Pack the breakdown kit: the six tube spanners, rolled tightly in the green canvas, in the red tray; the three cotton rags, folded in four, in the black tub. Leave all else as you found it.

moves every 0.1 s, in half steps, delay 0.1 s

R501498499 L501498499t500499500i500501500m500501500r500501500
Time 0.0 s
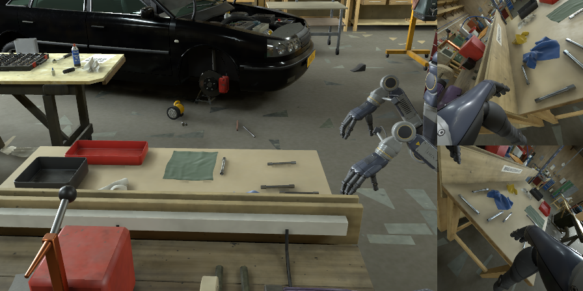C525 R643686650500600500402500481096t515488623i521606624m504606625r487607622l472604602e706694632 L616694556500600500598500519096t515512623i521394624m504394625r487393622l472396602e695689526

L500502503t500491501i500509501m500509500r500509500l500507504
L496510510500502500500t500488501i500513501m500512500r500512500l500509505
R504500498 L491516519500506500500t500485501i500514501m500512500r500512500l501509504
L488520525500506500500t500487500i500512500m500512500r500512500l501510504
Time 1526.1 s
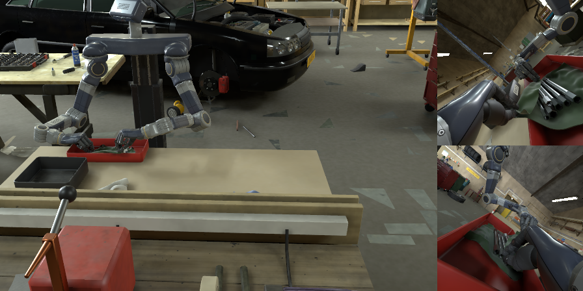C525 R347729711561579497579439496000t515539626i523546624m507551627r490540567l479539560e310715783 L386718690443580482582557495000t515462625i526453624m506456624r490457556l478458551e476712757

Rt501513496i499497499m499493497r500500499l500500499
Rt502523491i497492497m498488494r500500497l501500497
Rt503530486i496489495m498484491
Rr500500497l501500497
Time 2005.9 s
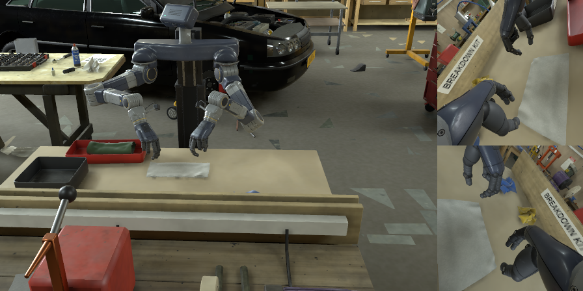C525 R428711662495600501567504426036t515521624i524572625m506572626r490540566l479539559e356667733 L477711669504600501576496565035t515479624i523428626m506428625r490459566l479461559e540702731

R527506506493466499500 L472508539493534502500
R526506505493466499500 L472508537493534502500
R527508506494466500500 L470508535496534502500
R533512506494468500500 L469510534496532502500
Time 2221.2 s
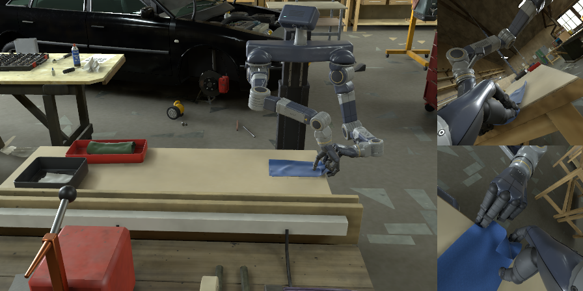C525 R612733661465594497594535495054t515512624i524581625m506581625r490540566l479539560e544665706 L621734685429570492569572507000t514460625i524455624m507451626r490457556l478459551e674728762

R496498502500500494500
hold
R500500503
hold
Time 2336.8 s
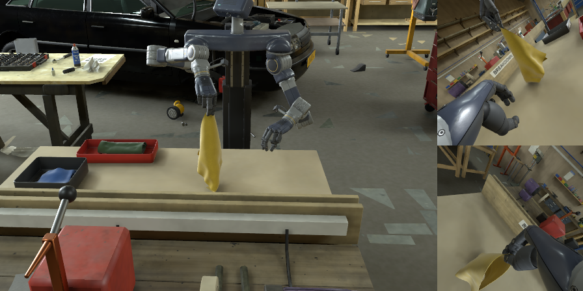C525 R491656643500600500528500404000t514540625i523549625m504551626r490543556l478542551e432619726 L552705662470591472567541562029t515476624i524431625m506431625r490460566l478461560e606707754

hold
hold
hold
hold
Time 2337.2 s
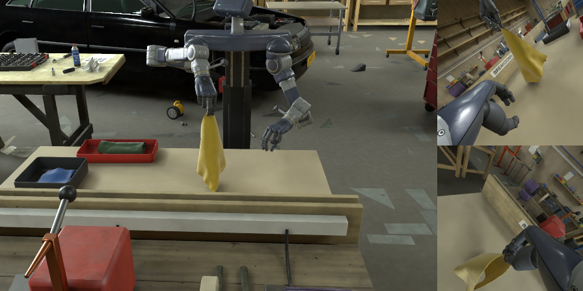C525 R491656643500600500528500404000t514540625i523549625m504551626r490543556l478542551e432619726 L552705662470591472567541562029t515476624i524431625m506431625r490460566l478461560e606707754

hold
hold
hold
hold
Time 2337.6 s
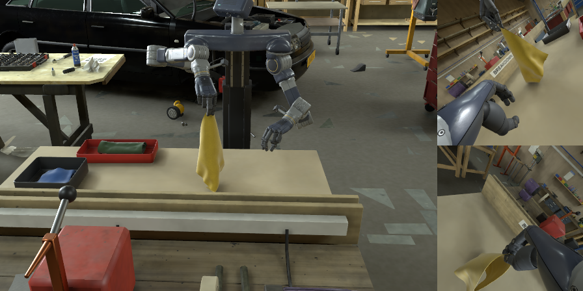C525 R491656643500600500528500404000t514540625i523549625m504551626r490543556l478542551e432619726 L552705662470591472567541562029t515476624i524431625m506431625r490460566l478461560e606707754

hold
hold
hold
hold
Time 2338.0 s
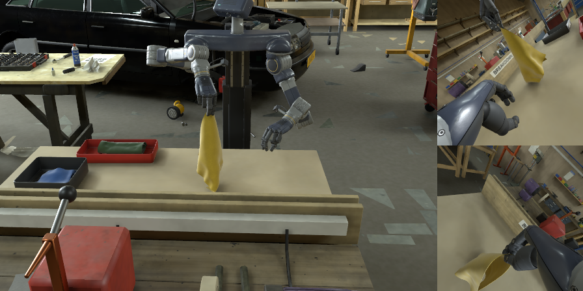C525 R491656643500600500528500404000t514540625i523549625m504551626r490543556l478542551e432619726 L552705662470591472567541562029t515476624i524431625m506431625r490460566l478461560e606707754

hold
hold
hold
hold
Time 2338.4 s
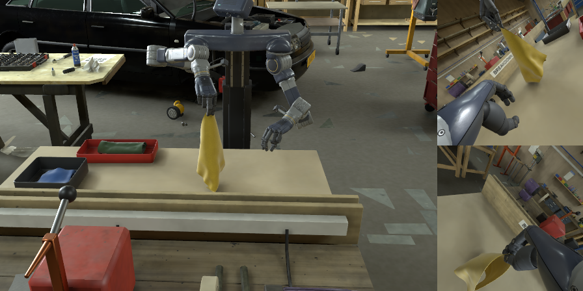C525 R491656643500600500528500404000t514540625i523549625m504551626r490543556l478542551e432619726 L552705662470591472567541562029t515476624i524431625m506431625r490460566l478461560e606707754

hold
hold
hold
hold
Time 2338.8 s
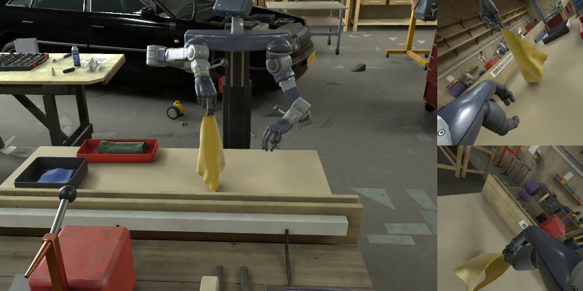C525 R491656643500600500528500404000t514540625i523549625m504551626r490543556l478542551e432619726 L552705662470591472567541562029t515476624i524431625m506431625r490460566l478461560e606707754

hold
hold
hold
hold
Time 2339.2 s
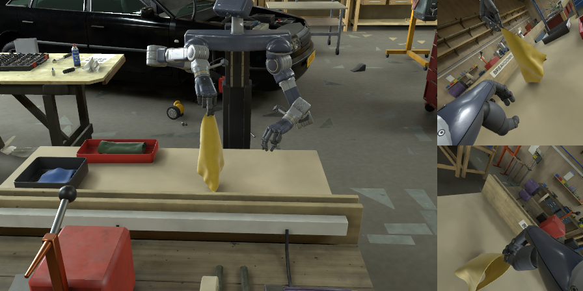C525 R491656643500600500528500404000t514540625i523549625m504551626r490543556l478542551e432619726 L552705662470591472567541562029t515476624i524431625m506431625r490460566l478461560e606707754

hold
hold
hold
R499496501500504500500 L499496501504496501500t500502500i500497500m500498500
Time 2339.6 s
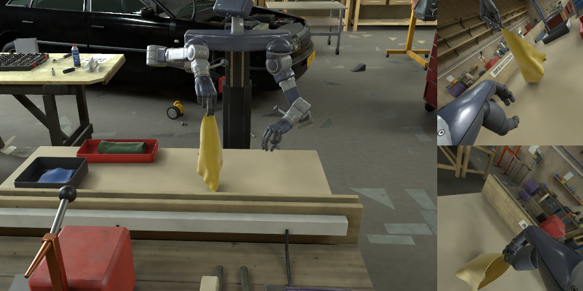C525 R491656643500600500528500404000t514540625i523549625m504551626r490543556l478542551e432619726 L552705662470591472567541562029t515476624i524431625m506431625r490460566l478461560e606707754

R499492501500508500500 L496494502509492502500
R499486501500512500500 L494492503513490504500
R501484501500516500500e511498494 L493490505514488505500
R501484501500518500500e512504490 L493488505516486506500
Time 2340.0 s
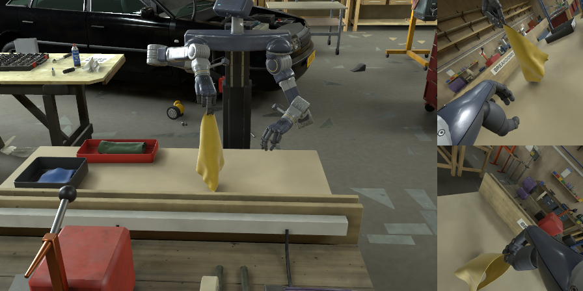C525 R491654642500600500521500402000t514540625i523549625m504551626r490543556l478542551e433618725 L552704662469592477562537569033t515478624i524428625m506429625r490460566l478461560e606707752

R501486501500516500500e512506490 L493490502516486506500
R500486500500516500500e514502491 L493490502517486505500
R500486500500518500500e515500492 L493490502517486505500
R501484501500518500500e515498492 L494490503516486506500
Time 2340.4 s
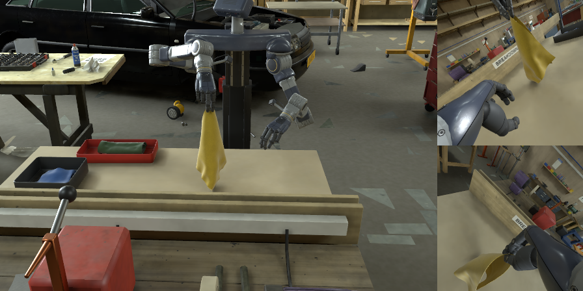C525 R491652642500600500508500400000t514540625i523549625m504551626r490543556l478542551e435618724 L550702662467593486553531579034t515478624i524428625m506429625r490460566l478461560e606705749

R500486503500516500500e515498492 L493490505516486506500
R499490501500518500500e515498492 L493492505513486507500
R500492500500520500500e518496492 L493494505510484509500
R501492501500520500500e520490494 L493494505508484512500
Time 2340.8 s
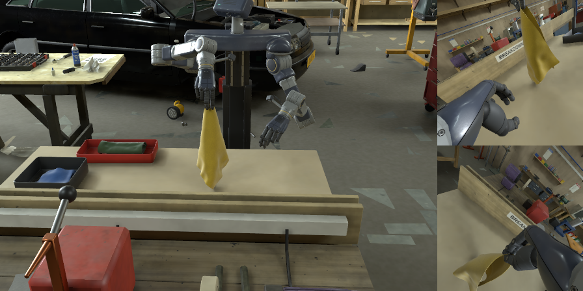C525 R491649642500600500495500400000t514541625i523549625m504551626r490543556l478542551e438617722 L548700663463593492542524587034t515478624i524428625m506429625r490460566l478461560e606704747

R500494503500520500500 L493494505508484512500
R500494503500520500500 L493492505508484512500
R500494500500520500500e521502489 L493494505509484514500
R500496500500522500500e521512486 L493494505508484512500
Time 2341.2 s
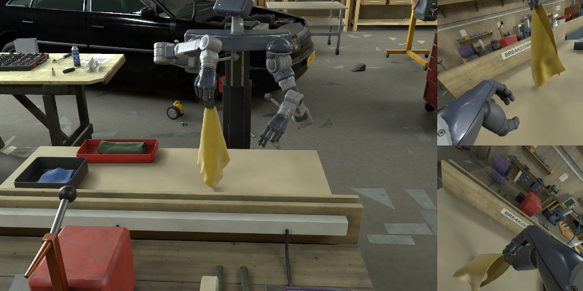C525 R491648641500600500479500402000t514541625i523549625m504551626r490543556l478542551e442616721 L547699664455589493529522593034t515478624i524428625m506429625r490460566l478461560e603706749

R501496501500522500500 L492494503506484514500
R501496501501520501500 L492496503506484514500
R500494503501520501500 L492496506508484512500
R500496503500520500500 L493494507508484512500
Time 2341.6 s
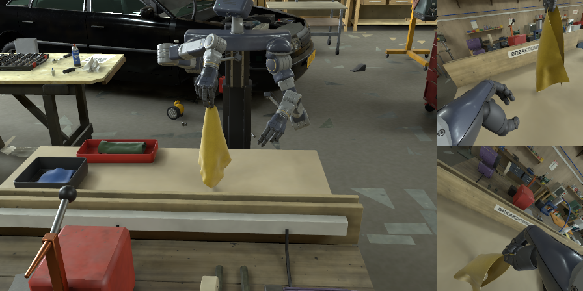C525 R492647641500600501464501407000t514541625i523549625m504551626r490543556l478542551e447616719 L545698664447584492515519597034t515478624i524428625m506429625r490460566l478461560e601708751

R499498501500520500500 L492496506508484512500
R500498500500520500500 L492496503505482513500
R500496500499522501500 L492496506502482513500
R501498501499522501500 L492498506502482513500e489510517
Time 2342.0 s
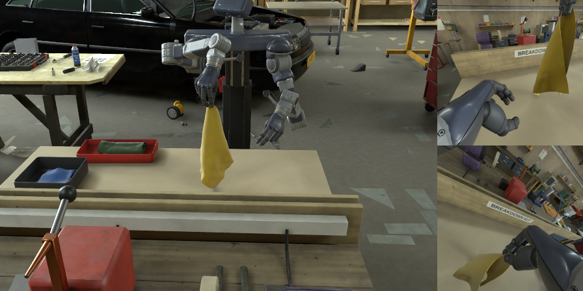C525 R492647641500600501450501414000t514541625i523549625m504551626r490543556l478542551e451615718 L543697664440579488500515599034t515478624i524428625m506429625r490460566l478461560e597710754

R500498503500520500500 L492498506499482513500
R500498503500520500500 L492498506499482513500
R500498500500520500500 L490496507499482513500
R500498500500520500500 L492498506498482511500
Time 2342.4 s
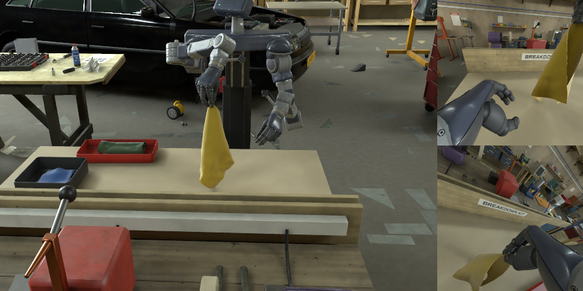C525 R492647640500600500437500423000t514541625i523549625m504551626r490543556l478542551e456615717 L541697665435573480485514598034t515478624i524428625m506429625r490460566l478461560e594713759

R500498503500520500500 L490498505498482511500
R500500503500520500500 L489500506499482513500
R499500501500520500500 L490500507499482513500
R500498500500518500500 L492498506500482511500
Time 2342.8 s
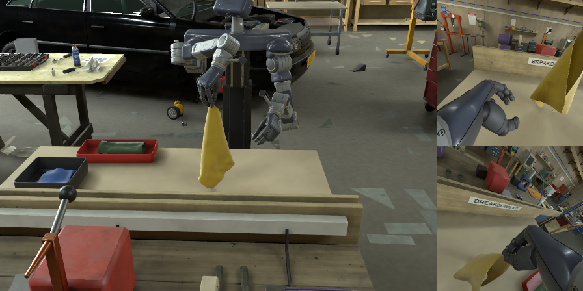C525 R492647640500600501426501433000t514541625i523549625m504551626r490543556l478542551e462615716 L539696665432567470470513595034t515478624i524428625m506429625r490460566l478461560e589715764

R500498503500516500500 L492498506499484510500
R500500503500512500500 L493498505499488507500
R500500503500508500500 L494500503499492504500
L497500503500496503500
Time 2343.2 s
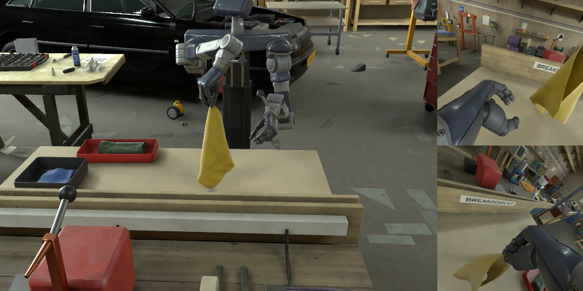C525 R492647640500600501419501442000t514541625i523549625m504551626r490543556l478542551e466616715 L537696666431562462460511591034t515478624i524428625m506429625r490460566l478461560e586716767

R499498501499502501500
hold
hold
hold
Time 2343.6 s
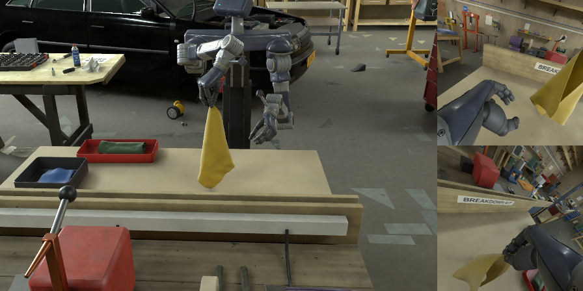C525 R492647640500600500418500443000t514541625i523549625m504551626r490543556l478542551e466616715 L537696666431561461459510590034t515478624i524428625m506429625r490460566l478461560e586716767

hold
hold
hold
hold
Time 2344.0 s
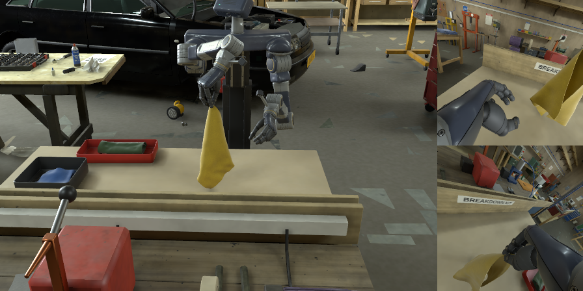C525 R492647640500600500418500443000t514541625i523549625m504551626r490543556l478542551e466616715 L537696666431561462459510590034t515478624i524428625m506429625r490460566l478461560e586716767

hold
hold
hold
hold
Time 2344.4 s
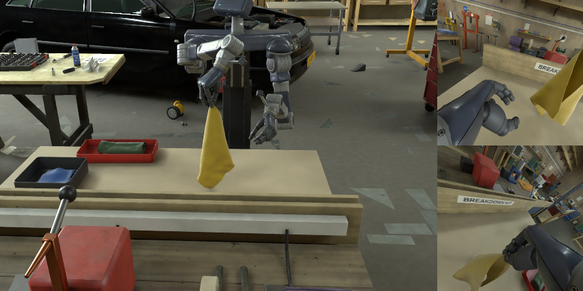C525 R492647640500600500418500443000t514541625i523549625m504551626r490543556l478542551e466616715 L537696666431561462459510590034t515478624i524428625m506429625r490460566l478461560e586716767

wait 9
Lm500501500
L492500503496498502500t500496500i500503500m500505500
L485500505490494502500
L480502506487490502500i500504501m500504500
L476502508485488502500t500497501i500503501
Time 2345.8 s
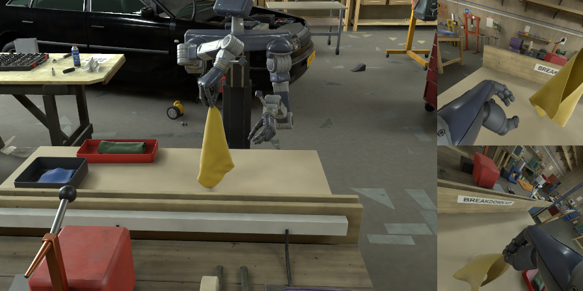C525 R492647640500600500418500443000t514541625i523549625m504551626r490543556l478542551e466616715 L535696666432559457456514589027t515474624i524431625m506433625r490460566l478461560e584717771

L473504508485488502500t500501500i500499500
L472504507485488502500t501493499i499503499m500504499r500500499l501500499
L473504505485488505500t500499500i500502500m501500500l501500500
L475502507485488505500t501493499i499505499m500502499l500500499
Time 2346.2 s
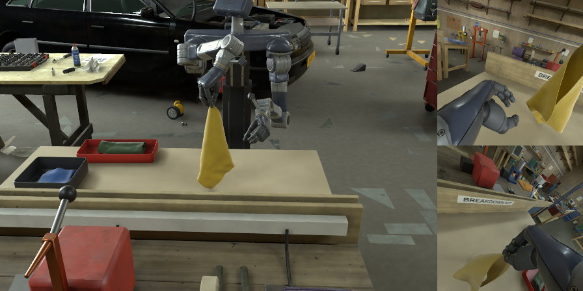C525 R492647640500600500418500443000t514541625i523549625m504551626r490543556l478542551e467616715 L530697667435552444448523582021t515471624i524433625m506436625r490460566l479461559e580718777

L475502507483488504500t500502500i500501500m500498500l500500501
L473502508483488504500
L472504507485490502500t499503501r500500501
L473504505485490502500
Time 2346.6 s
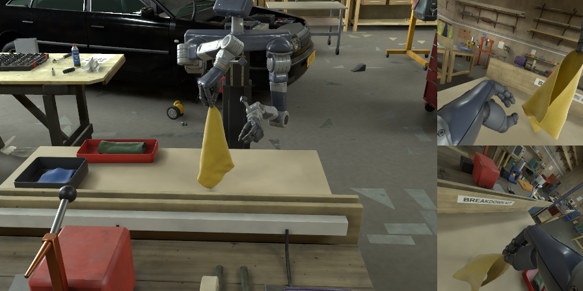C525 R492647640500600500418500443000t514541625i523549625m504551626r490543556l478542551e467616715 L524697667439543433440531574021t515471624i523435625m506435625r490460566l479461560e580718779

L475502507483488504500
L475502507483488504500l500500499
L473502505483488504500
L473502505483488504500
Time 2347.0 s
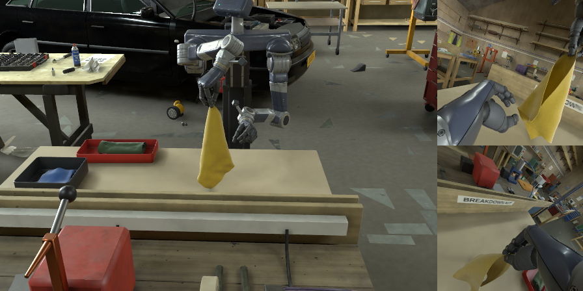C525 R492647640500600500418500443000t514541625i523549625m504551626r490543556l478542551e467616715 L518698668445533424434538565022t515472625i523435625m506434625r490460566l479461560e580718776

L473502505483488504500
L475504504486488503500
L476504500489490503500
L477504495492494500500
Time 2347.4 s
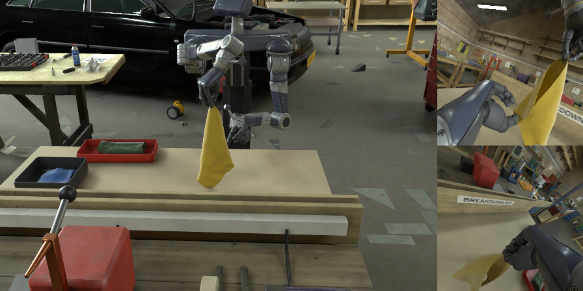C525 R492647640500600500418500443000t514541625i523549625m504551626r490543556l478542551e467616715 L513698668451523416427543554022t515472625i523435625m506434625r490460566l479461559e580717767

L481506488
L485506484499500501500
L487506482
L487506482
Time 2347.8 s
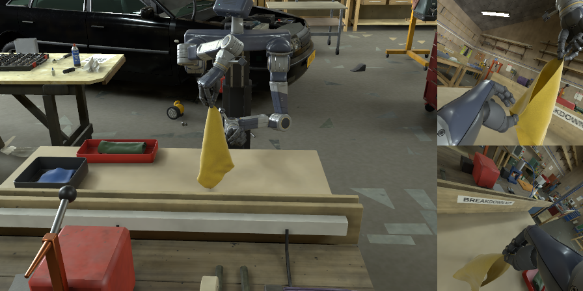C525 R492647640500600500418500443000t514541625i523549625m504551626r490543556l478542551e466616715 L509700665453520414426544551022t515472625i523435625m506434625r490460566l479461559e579715760

L485506484
L487506482
L487504482
L488502483
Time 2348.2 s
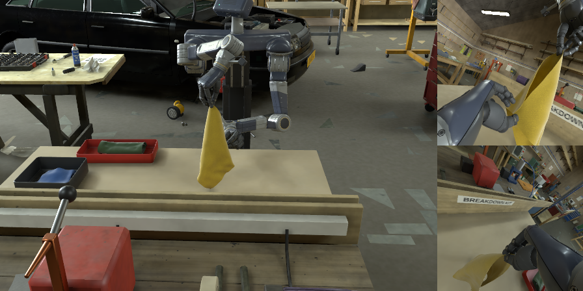C525 R492647640500600500418500443000t514541625i523549625m504551626r490543556l478542551e466616715 L506701660453520414426544551022t515472625i523435625m506434625r490460566l479461559e577714754

L491502489e496492475
L494502495
hold
hold
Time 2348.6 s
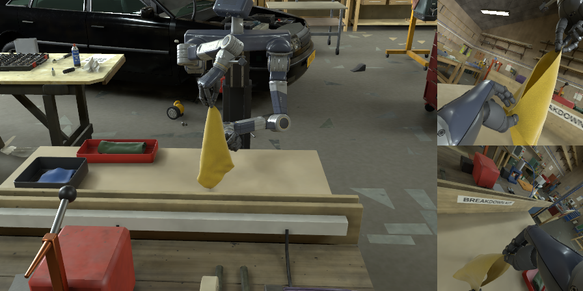C525 R492647640500600500418500443000t514541625i523549625m504551626r490543556l478542551e466616715 L504702658452520414426544551022t515472625i523435625m506434625r490460566l479461559e576713751

hold
hold
L501498501
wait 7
L500500500t500494500i500504501m500504501
L499500499
Lt500494500i500506500m500505500
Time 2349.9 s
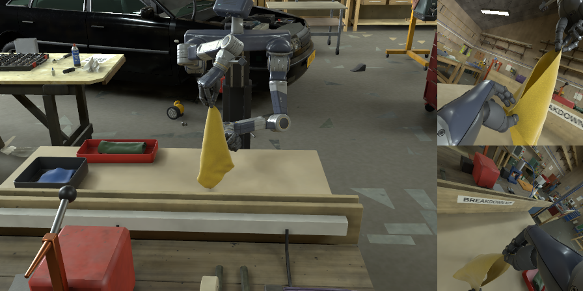C525 R492647640500600500418500443000t514541625i523549625m504551626r490543556l478542551e466616715 L504702658452520414426544551017t515469625i524437626m506436626r490460566l479461559e576713750

Lt500495500i500507500m500506500
Lt500495500i500507500m500506500
Lt500495500i500507500m500505500
Lt500495500i500508499m500506500
